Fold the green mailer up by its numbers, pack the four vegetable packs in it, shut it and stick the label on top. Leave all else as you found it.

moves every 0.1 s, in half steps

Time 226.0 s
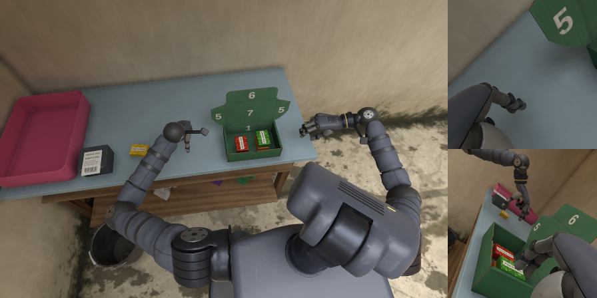C558 R579706398450587503413450505041t515519625i523575626m506575626r491540566l479539559e641694324 L453712400500600500502500400090t515507624i523404627m506400626r490460566l479461559e412684310

L390504503500504500500
L390506501500504500500
L390504501500504500500
L388504501500504500500
L390504501500504502500
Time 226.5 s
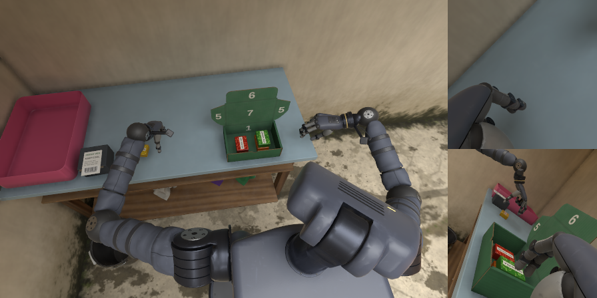C558 R579706397450587503413450505041t515519625i523575626m506575626r491540566l479539559e641694324 L420714401500600500498500400090t515507624i523405627m506400626r490460566l479461559e404677300

L394508501500504502500
L402512503500504500500
L414520502
L424524502
L432528501
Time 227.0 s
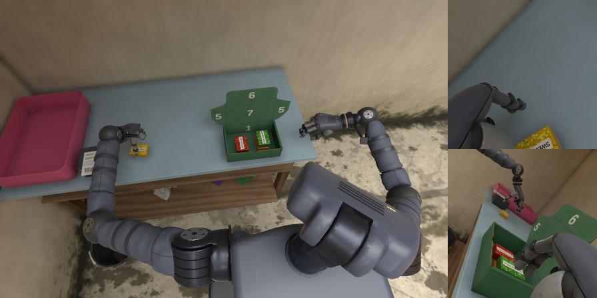C558 R579706398450587503413450505041t515519625i523575626m506575626r491540566l479539559e641694324 L398718401501600499495499400090t515507624i523405627m506400626r490460566l479461559e403675299

L442528501
L466520500
hold
L500500500
hold
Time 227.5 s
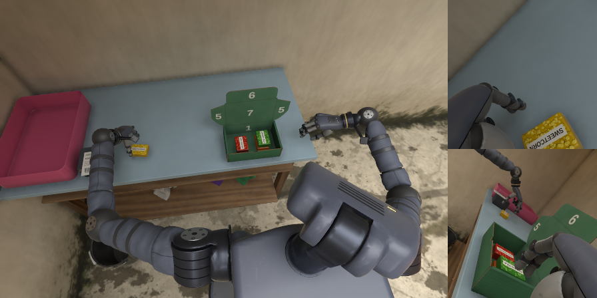C558 R579706398450587503413450505041t515519625i523575626m506575626r491540566l479539559e641694324 L390722401500600500496500400090t515507624i523405627m506400626r490460566l479461559e404676300

L502502500t500495500i501495498m500503500
L510520500t500494500i501496498m500504500
L518538499t500494500m500504500
L514542499t500494500i500496498m500504500
L506538500t500494500i500496498m500504500
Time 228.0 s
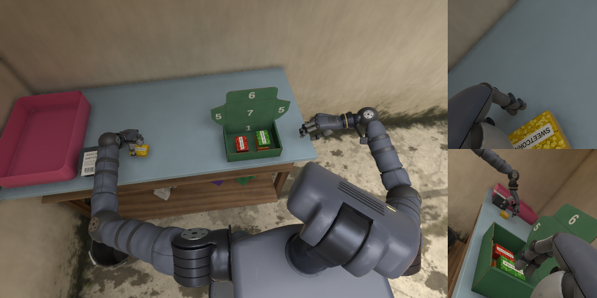C558 R579706398450587503413450505041t515519625i523575626m506575626r491540566l479539559e641694324 L392728401500600499495499400080t515500624i524405627m506404626r490460566l479461559e405679300

L500536500t500494500i500496498m500505500
L500534498t500494500i500492498m500505500
L500522500t500495500m500505500
Lt500495500m500505500
L500498500t500495500m500505500
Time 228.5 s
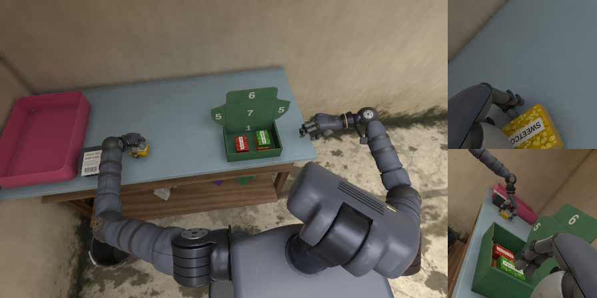C558 R579706398450587503413450505041t515519625i523575626m506575626r491540566l479539559e641694324 L392735401500600500496500400071t515491624i523397625m506413626r490460566l479461559e406682300

Lt500496500m500505500
Lt500496500m500505500
Lt500497500m500505500
Lt500497500m500505500
Lt500501500m500501500
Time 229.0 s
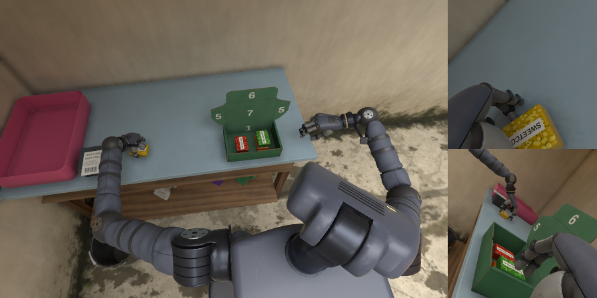C558 R579706398450587503413450505041t515519625i523575626m506575626r491540566l479539559e641694324 L392735401500600500496500400065t515487624i523397625m506418626r490460566l479461559e406681300

Lt500495500i500503501m500503499r500500499l500500499
Lt500489499i500505502m500505499r500500497l501500497
Lt500485499i500507502m500506499
Lt500487498m500507498r500500497
Li500504501m500510498r500500497l501500498
Ll500500498
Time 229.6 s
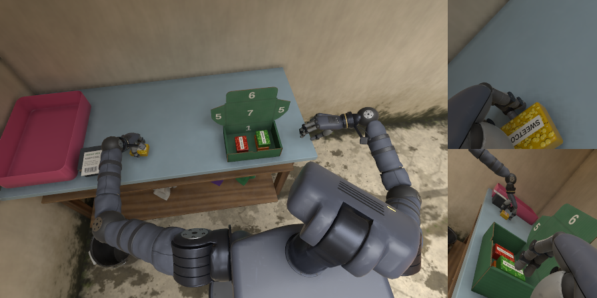C558 R579706398450587503413450505041t515519625i523575626m506575626r491540566l479539559e641694324 L392735401500600500496500400057t516483624i523405627m506417625r491460562l479461556e406681300

Lr500500497l500500498
Lt499490499r500500497l500500498
hold
Lm500511498r500499497l500499498
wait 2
L500496500r499499499l500499499
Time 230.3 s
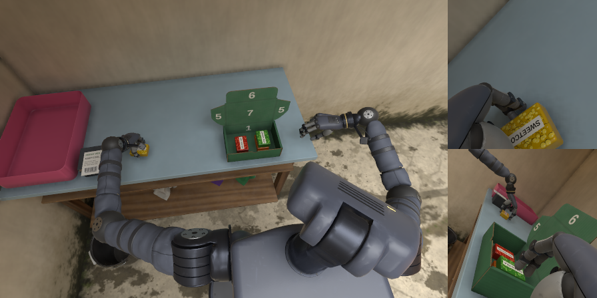C558 R579706398450587503413450505041t515519625i523575626m506575626r491540566l479539559e641694324 L392735401500600500496500400057t516484624i523405628m506417625r491459557l479460552e406681300

L500492500
hold
Lr500499499l500499499
hold
hold
R498496502494510500500 L504462500
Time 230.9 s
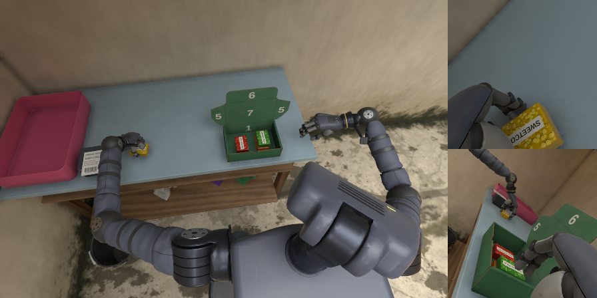C558 R579706398450587503413450505041t515519625i523575626m506575626r491540566l479539559e641694324 L392734401500600500496500400057t516484624i523405628m506417625r490458556l478458551e406681300

R496492506490518500500 L512428499e482466493
R496488506488522499500 L542430498e483470485
R496490506486524499500 L576456494500498500500
R496490508486524499500 L598474495500496500500
R496490510486524499500 L606480495500494500500
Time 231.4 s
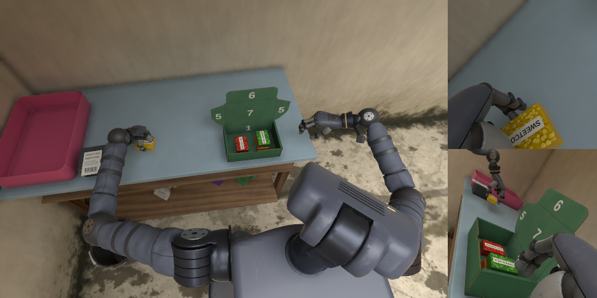C558 R578704399451587502416452526041t515519625i523575626m506575626r491540566l479539559e643693322 L404721401500600500497500400057t516484624i523405628m506417625r490458556l478458551e403676297

R496488508488524499500 L610482495500494500500
R494490506488524499500 L610482495500494500500
R494490506486524499500 L610482495500494498500
R496490508486522499500 L610484497500496498500
R496490508488522499500 L612482497500496500500
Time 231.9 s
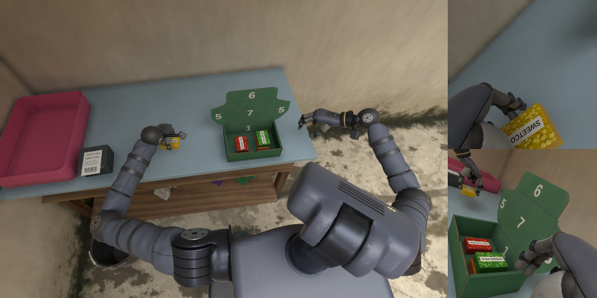C558 R577701402453588501424459551041t515519625i523575626m506575626r491540566l479539559e646691321 L436716399500600500502500400057t516484624i523405628m506417625r490458556l478458551e406681302

R496490508488524499500 L612482495500494500500
R496490508486524499500e512484501 L610482495500494500500
R496488508486522499500e512482503 L610482497500496500500
R496488508486522499500 L610484499500496500500
R496490508488524499500 L610486501498496498500
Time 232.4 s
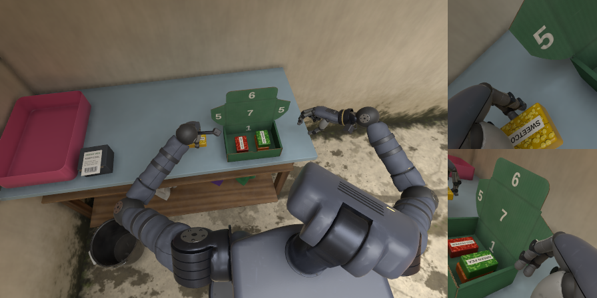C558 R576698404455589500437468571041t515519625i523575626m506575626r491540566l479539559e649687321 L466711398499600501507501400057t516484624i523405628m506417625r490458556l478458551e417688315

R496490508488524499500 L608490507498496498500e565516565
R494490506486524499500 L609494513500496500500e571512565
R494490508486524499500 L607498519
R494490508486522499500 L607502525500498500500
R496488508486522499500 L605504527
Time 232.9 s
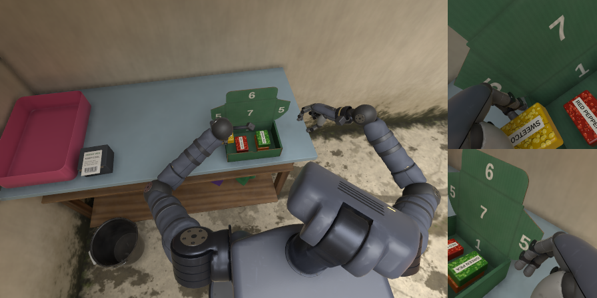C558 R574695406456590498454479586041t515519625i523575626m506575626r491540566l479539559e649684324 L495710402500600500511500401057t516484624i523405628m506417625r490458556l478458551e438692332

R496490508488524499500 L599510525500498500500t498489498r500499500
R496490506488524499500 L573528521
R494488506486522499500 L545548516
R494488508486522499500 L518562509
R494490508486524499500 L502564506e499520484
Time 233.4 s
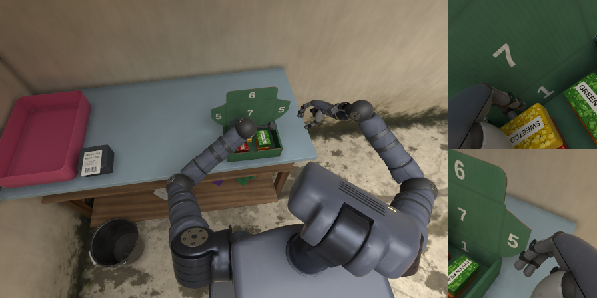C558 R573692408456590496474491596041t515519625i523575626m506575626r491540566l479539559e647682328 L512719407500600500512500401057t515483624i523405628m506417626r490457556l478458551e453696337

R494490506486524499500 L498552502e493514486
R496490506488522499500 L498530500
R498494504 L500514498
R498496502498504498500
R500500500
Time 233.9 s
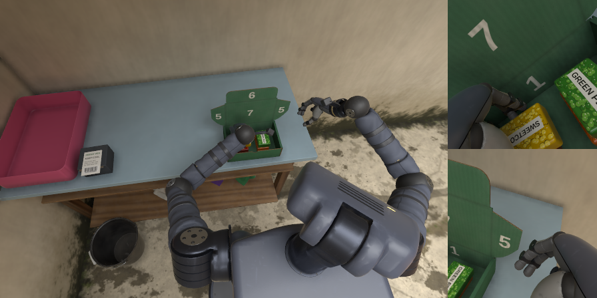C558 R573691410456590495488500599041t515519625i523575626m506575626r491540566l479539559e644681331 L512727408500600500512500401057t515483624i523405628m506417626r490457556l478458551e452698335

hold
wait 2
Lt500495499m500506499
Lt500501500m500501500
Lt500501500i500498500m500498500
Lt500502500m500497500
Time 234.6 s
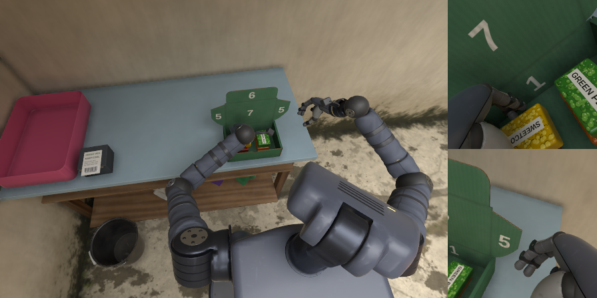C558 R573691410457590495488500599041t515519625i523575626m506575626r491540566l479539559e644681331 L512727408500600500511500401060t515485624i523405627m506416626r490457556l478458551e452698335

Lt500503500m500496500
Lt500503500m500496500
Lt500508500i500495499m500494500r500501502l500501502
Lt500510501i500494499r500503504l500501503
Lr500502506l501503504
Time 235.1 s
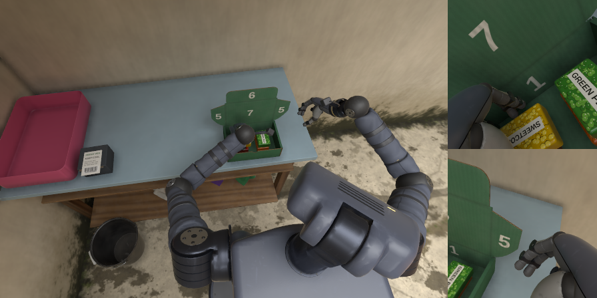C558 R573691410457590495488500599041t515519625i523575626m506575626r491540566l479539559e644681331 L512727408500600500511500401072t514493624i523402627m506409626r490459558l478459552e452698335

Lt500505500i500498499r500501504l501502505
Li500501499r500500502l500500503
Li501503500r500500502l500500503
L500492500i500505500r500500502l500500503
L500478500i500506500l500500502
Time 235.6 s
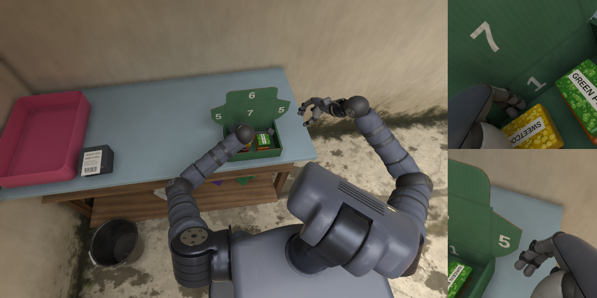C558 R573691410457590495488500599041t515519625i523575626m506575626r491540566l479539559e644681331 L512726408500600500512500401076t514498624i524405626m506408626r490460564l478461558e452698335

L498462498r500500502l500500502
L496454494r500500502
L492452492l501500501
L488454491
L490466490
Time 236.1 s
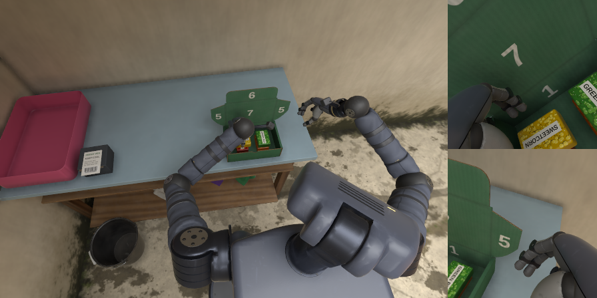C558 R573691410457590495488500599041t515519625i523575626m506575626r491540566l479539559e644681331 L510714406500600500511500401075t514498624i523408626m506408626r490460566l479461560e451694338

hold
hold
L500500500
hold
R493488520498500506500t500503499i500498499m500498499 L480482497502500494500t501492500i500507500m500508500
R481470557497500514500t500508499i500496499m500496499r500500499l500500499 L444454495503500480500t501488500i500510500m500512500
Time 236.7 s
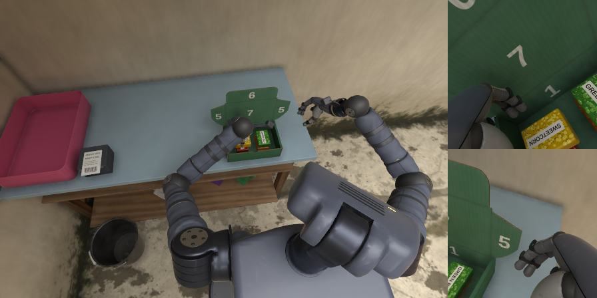C558 R572690411455589495488500599040t515519625i523575626m506574626r491540566l479539559e643681333 L508712405501600500511500401072t515497624i523409626m506410626r490460566l479461560e449694337

R472464581497500514500t500502500i500499500m500499500r499500500l501500500 L416436492503500470500t500488500i500510500m500512500e418490462
R470476581498500510500t500505499i500497500m500497499r500500499l500500499 L405432490503500468500t500489500i500511500m500512500e416486456
R475490571500500506500t500500501m500498500r500500501l500500501 L412432494505500468500t500490500i500511500m500511500e426486455
R483500563t500503500i500499500 L420434504504498466500t500491500i500510500m500506500
R488504547t500507499i500497500m500496500r500500498l500501499 L429438519502498464500t500498500m500504500
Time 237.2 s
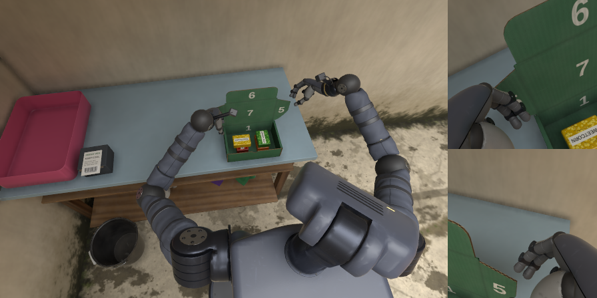C558 R565685431447585493488501599031t515525624i523571625m506570625r490540566l479539560e629677346 L487694404530595504512500401036t515479625i523427626m506428626r490460566l479461560e429691327

R493504522t500499500i500499500m500500501r499500500l501500500 L436446535502496464500t500497500
R498502506500502500500r500500501 L448460546503496470500t500498499i500503499m500503499l500500499
Rl500500501 L468476554503498478500t500498500i500501500m500501500
L487490557501500488500
L499502560
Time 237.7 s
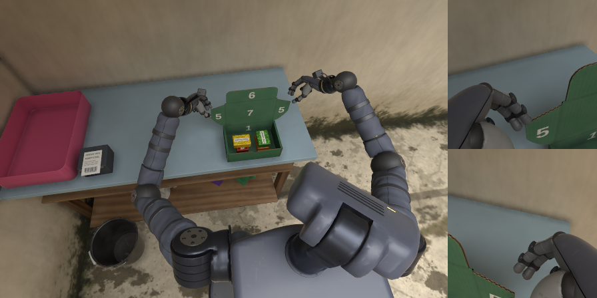C558 R565685434447585493488501599031t515524624i523570625m506570626r490540566l479539560e627677348 L476685417552585506513499401031t515476624i523431626m506430626r490460566l479461559e428688328

L502506548l500500501
L501504524
hold
Rm500500499
hold
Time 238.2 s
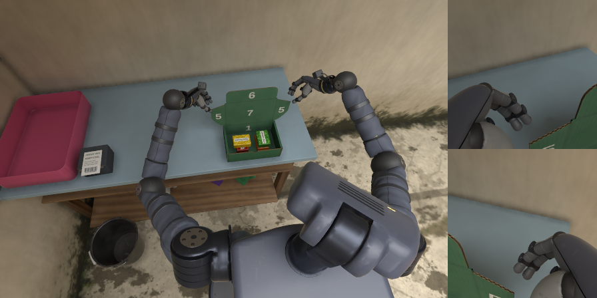C558 R565685434447585493488501599031t515524624i523570625m506570626r490540566l478539560e627677347 L476685423552585506513499401031t515477625i523430626m506430626r490460566l479461560e431687331

hold
R490518498t500504500i500497500m500496500 L512518501t500495500i500505500m500505500
R480534497t500505500i500496500 L522534503i500506500m500506500
R474544495t500505500m500496500 L526542503t500495500i500506500m500506500
R476538497t500504500i500496500m500496500 L524540505t500495500i500507500m500506500
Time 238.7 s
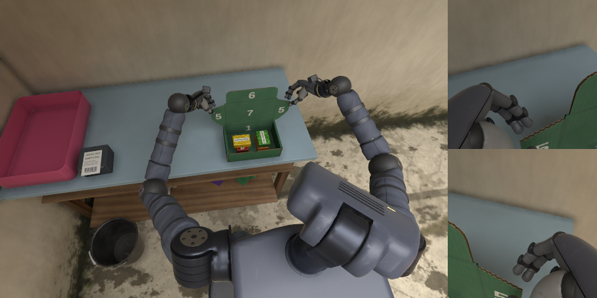C558 R562690434447585493489501599024t515527624i523567625m506567625r490540566l478539560e626680347 L479690424552585506514499401022t515473625i523435626m506435626r490460566l479461560e433690331

R484524497t500504500i500496500m500496500 L516524503t500495500i500506500m500506500
R494508498t500504500i500496500m500496500 Lt500495500i500507500m500506500
Rt500504500i500496500m500496500 Lt500495500i500507500m500506500
Rt500504500i500496500m500496500 Lt500495500i500507500m500506500
Rt499504500i500496500m500496500 Lt500495500i500506499m500506499
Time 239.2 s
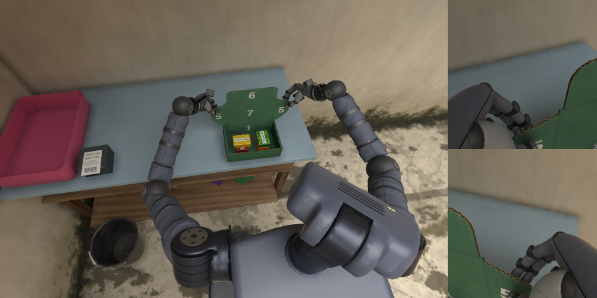C558 R559694433447585493488501599012t516534624i523561625m506560625r490540566l478539560e625682346 L482694424552585506514499401005t515465625i524446626m506445626r490460566l479461560e434691330

Rt499504500i500496500m500495500 Lt500495500m500505499
Rt500504500i500496500m500495500 Lt500498499i500503499m500501499
Rt500505500i500495500m500495500 Lt501489496i498507498m500505498r500500499l500500499
Rt500505500i500495500m500495500 Lt502479491i497512496m499509495r500500497l500500497
Rt500500499i500495500m500496500 Lt503472487i496516493m499513492l501500497
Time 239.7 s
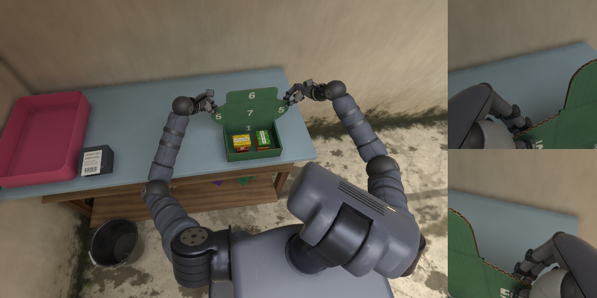C558 R559694433447585493489501599001t515538625i523554626m506554626r490540566l478539560e625682346 L482694424552585506514499401000t515462624i524449626m506448625r490460565l479461559e434691330

Rt501506498i500498499m500497499r500500499 Lr500500497
R500500500500504500500t502518493i499494497m499493496r500500497l501500498 L500498498500498498500t503472487m499513493r500500497l501499497
R500500496496516502500t503529487i498491495m499490493 L500498496498486496500
R502500492494530502500t504529486i497490495m499488492r500500497l501500497 L502498492494470496500r500500497
R502500490492536502500t504528487i497489495m499486492r500500497 L502498490492462496500r500500497l500500498
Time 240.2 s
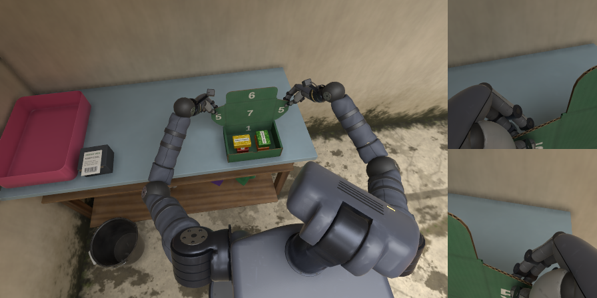C558 R559694433446584497500503600000t515541624i524553625m506554625r490540564l479539558e626683345 L482694424553584510524496403000t515462624i527451625m501449625r491460560l479460555e434692330

R502498490492538502500t504526488l500500497 L502498490492462494500
R502498490490538502500r500500497 L502500490492462494500
R499498488490538502500r500500497l500500498 L502500490492462496500t505471487i493513494m504514492r499499498l500499498
R497500486492538504500l500501498 L503500486494462494500
R495500482492538506500m496484491r500501497l500501498 L507502482496462492500
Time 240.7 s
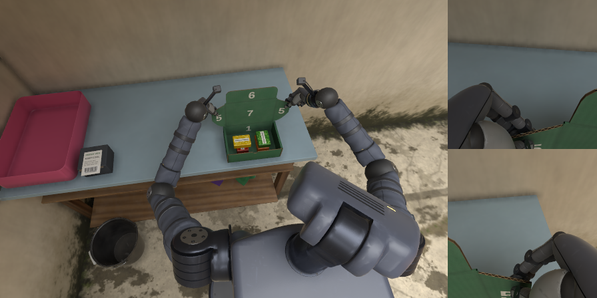C558 R559694430445583510534511593000t514541624i523551624m509555626r491540559l479540554e625685345 L483694421551583523556488418000t513462624i521452625m503447625r490459557l479459552e438695330

R493500478494538508500e492510498 L511504479496462492500t507471487i498512495m502516491r500499499l500499499
R491502474494538508500t506527487i498492496l500501498e490512498 L517504477496462490500
R489504472494538508500t509527487i498493497r499501499e484516499 L521504475498464490500
R485506471496536508500e478518501 L527504475500466492500m499515492r500498499
R477508469498530506500e476518501 L535506476502470496500
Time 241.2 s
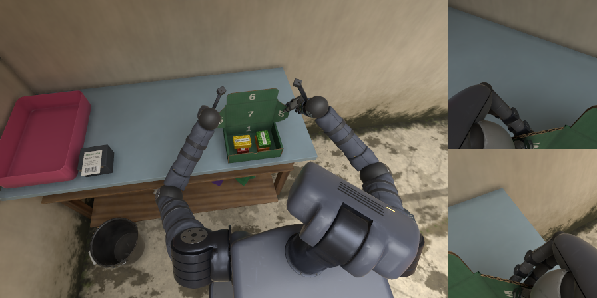C558 R557694424446580527563518576000t511540624i523551624m502554625r490541557l478541552e621689344 L485694416546579539580482442000t512462624i520451625m506448625r490458556l478458551e444700330

R471510469502526502500m503484491r500501499l500501499 L541510476504476500500
R468514467506520502500 L543514476506484502500
R468518465508514500500i498489495m502486492r500502499 L543518474506490504500
R466522468508508498500 L543524474508494504500i499516493m500511493
R468526467510502498500 L541530474508498506500e509520482
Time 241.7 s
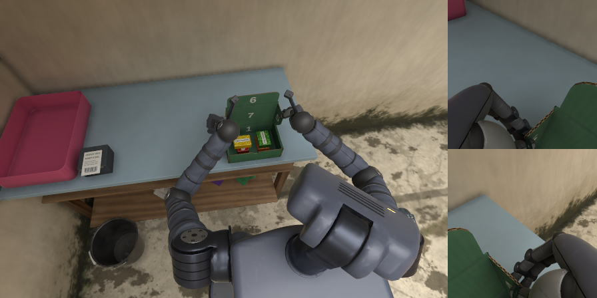C558 R552696416452577543577512563000t517540624i524555625m506553625r490543556l478542551e616694343 L493696409536576553589488457000t516462624i521447626m506449625r490457555l478458551e451704329

R474534467512498497500 L537538472510502506500e499520474
R478540467514496497500t501527488i496484494m499487493 L533542474512506505500
R481544469514494497500 L531546477514508507500
R485546471514492495500t498527488i496481493 L529550479512510509500
R487546473516492495500 L525552479510510510500
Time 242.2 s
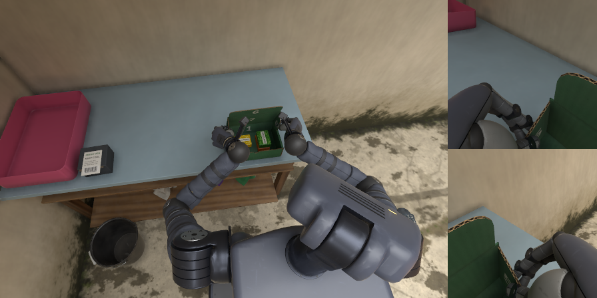C558 R550702408458571556579498561001t521540624i525559627m509554625r490543556l478542551e619700336 L496702402528570566591502460000t522462624i527444627m508450624r490457555l478458551e448710320

R487548477514490495500e521520471 L521554481510512510500
R489548480512490495500t495526488i495480492e521514473 L517552485508512510500
R491544484510490494500 L511548487506512510500
R497538488510490494500 L504542492506510508500
R502532494508490496500t494526488m497490494 L498534496504510506500
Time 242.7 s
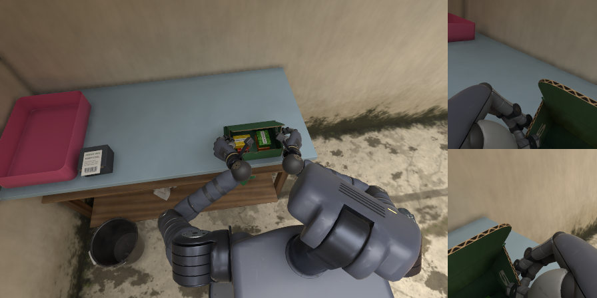C558 R552710403461565566578486561000t521540624i527560627m509551624r490543556l478542551e624705328 L496710397523564573590515459000t523462624i527443627m508452623r490457555l478458551e444714311

R500522498 L500524500500508504500
R496514500i493479491
hold
L504512504
hold
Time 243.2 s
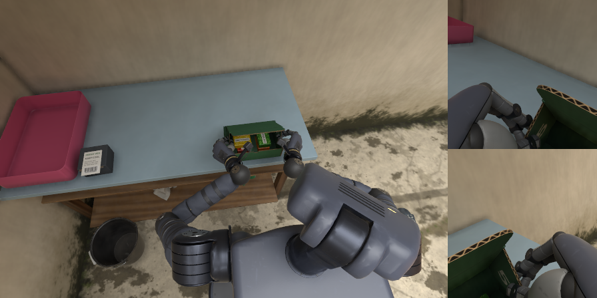C558 R553713403460562567577483562000t520540624i523557626m508552624r490543556l478542551e625705327 L495713396523562575589518458000t523462624i527444627m508452623r490457555l478458551e442714309

hold
Rt496517493i498488495m498493497
Rt499504498i500497499m499499499
Rt500499500i500501500m500501500
Rt500498500i500502500m501503500
Rt500497500i499503500m501504500
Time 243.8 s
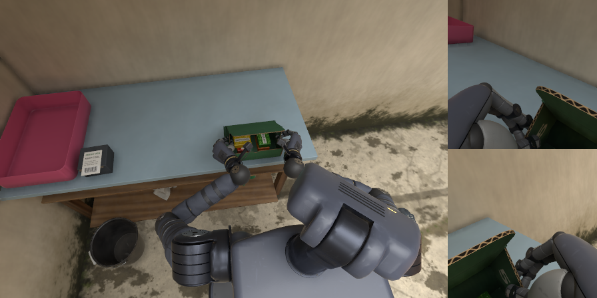C558 R552713403459563566576483563004t521538624i523560626m508553624r490543556l478542551e626705327 L495713396523562575589518458000t523462624i528444627m508452623r490457555l478458551e442714309

Rt499495500i499504499m501507500r500499501l500500501
Rt497487500i500513499m501513500r500498504l500498504
Rt496480500i500521498m499516501r500499503l501497504
Rt496480500i500522498m500518501r500498506l500499503
Ri500510500m500515501r500499504l501498503
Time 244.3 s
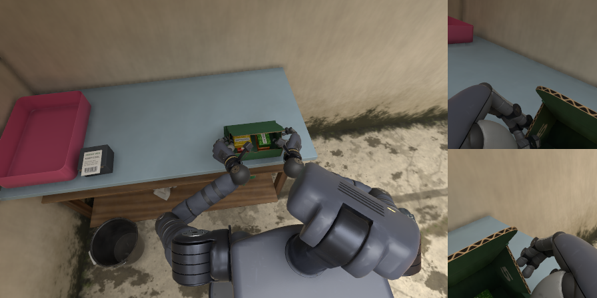C558 R552714403459564565575483563046t517517625i523583624m508574625r490541561l478540555e626705327 L495713396523562575589518458000t523462624i528444627m508452623r490457555l478458551e442714309

Rt498494500i500500501m499509501r500500504l501498503
Rr500500503l501499503
Rt499499500m498502500
Rr500500502
Rr500500502l500500501 Li492520492m498508496
R502500500l500500501
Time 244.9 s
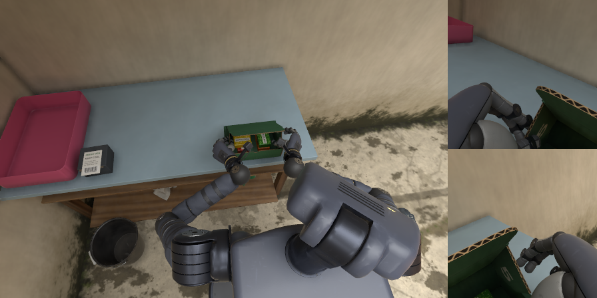C558 R552714403459564565575483564052t515513625i523580626m507581625r490541565l479539558e626705327 L495713396523562575589518458000t523462624i527444627m508452623r490457555l478458551e442714309

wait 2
R502500502
hold
R502498500500498500500
R504498498500496502500
R506496496500490504500
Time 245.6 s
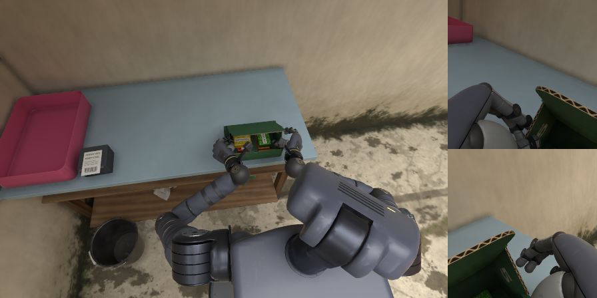C558 R552713402458563565575484565052t515513625i523580626m507581625r490541566l479539559e627704326 L495713396523562575589518458000t523462624i527445627m508452623r490457555l478458551e442714309

R510494490500476508500
R515490485500466510500
R519488485498464508500e581450474
R522486491496464504500
R526482501492464496500
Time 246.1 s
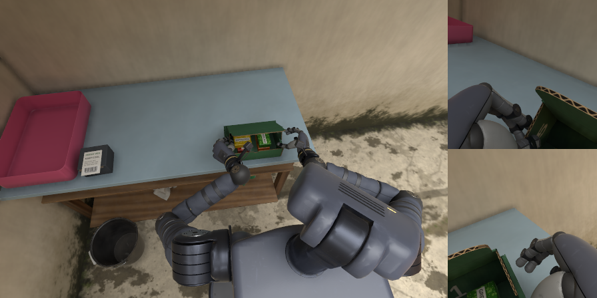C558 R556710399438561550555488583052t515513625i523580626m507581625r490541566l479539559e644694320 L495713396523562575589518458000t523462624i527445627m508452623r490457555l478458551e442714309

R530478507489464488500
R533476510489466484500
R531474511489468482500
R522462509491468480500
R512448507493470478500
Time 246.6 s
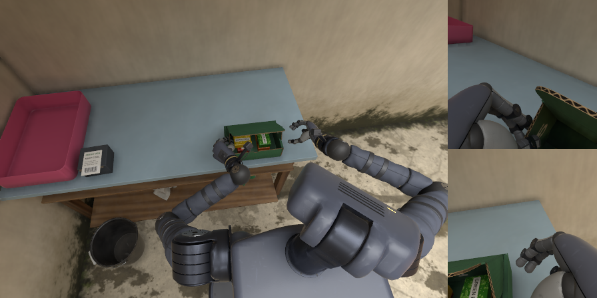C558 R563705399435572526528491595052t515513625i523580626m507581625r490541566l479539559e656675321 L495713396523562575589518458000t523462624i527445627m508452623r490457555l478458551e442714309

R494428504495472474500
R480414501499474470500e484444549
R474410499501476468500e475446555
R470422501501478468500e467452558
R458450504503480470500e457466560
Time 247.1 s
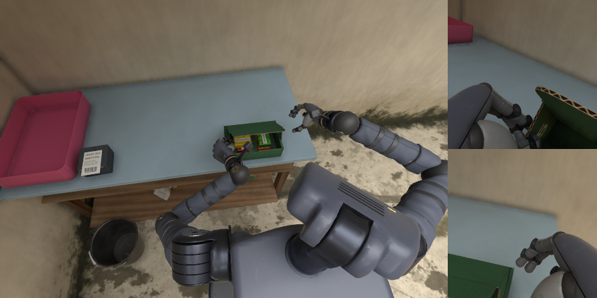C558 R559683399454588509500489599052t515513625i523580626m507581625r490541566l479539559e651661333 L496713396523562575589518458000t523462624i527445627m508452623r490457555l478458551e442714309

R448478508507482470500
R442494509507484470500
R442500511507486470500
R440504511509486472500
R440504509509486472500
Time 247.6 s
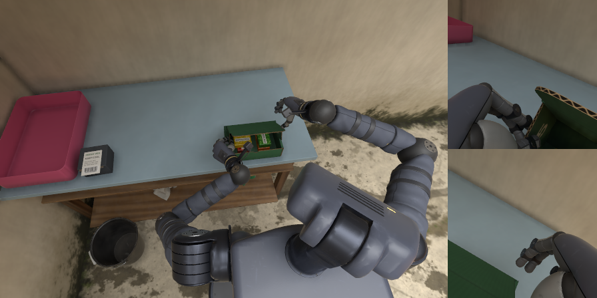C558 R545680402479597510481486597052t515513625i523580626m507581625r490541566l479539559e635656348 L496713396523562575589518458000t523462624i527445627m508452623r490457555l478458551e442714309

R440502509509486470500
R448502508507488474500
R470502505503492486500
hold
R504502502500500500500
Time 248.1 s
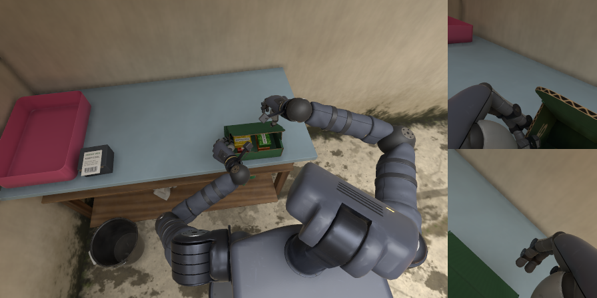C558 R535681403496599513470486594052t515513625i523580626m507581625r490541566l479539559e623653356 L495713396524562575589518457000t523462624i527445627m508452623r490457555l478458551e442714309

hold
R500500500
R498500500 Lt498473488i493517493m498507496
R497516488500502500500e506504498 Lt499488496i497508498m499503499
R499538470e508510496 L502508502t500501500i501499500m500499500
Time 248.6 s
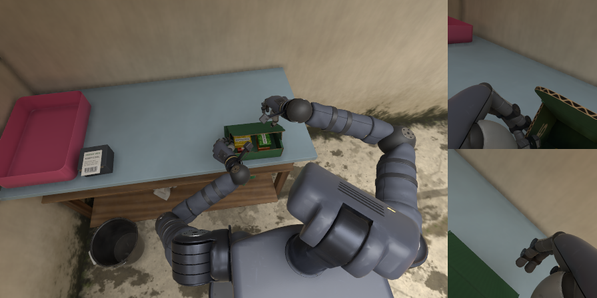C558 R535682402496599514471486595052t515513625i523580626m507581625r490541566l479539559e623653356 L496713396523562575589518457000t523462624i524445627m508452623r490457555l478458551e442714309

R499536470500502500500e508516496 Lt500502500i502498500m500498500
Lt499503500i502494501m501497500
L500500502t499503499i501494500m501495500
Lt497508500i500487499m501488501r500501502l500501501
Rt501499500 Lt494517499i499480497m501480501r500502506l501502505
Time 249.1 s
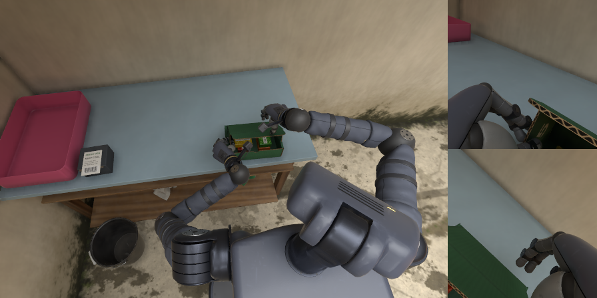C558 R535686398496599514471486595052t514514624i523580626m507581625r490541566l479539559e624655355 L496714396525563573588517456009t522468624i526441628m509446623r490457556l478458551e442714309

L500500498t494522500i499476496m499479502r500502504l500501503
R494500498 L498498496500504498500t495515500i498483498m499481501r500503504l501502506
R484500497 L498496494500508496500t497506500i499493500m498488501r500502504
R472500495t501498500 L499494488502516494500e463486486
R462502496 L501492480504528490500m499498500l500500502
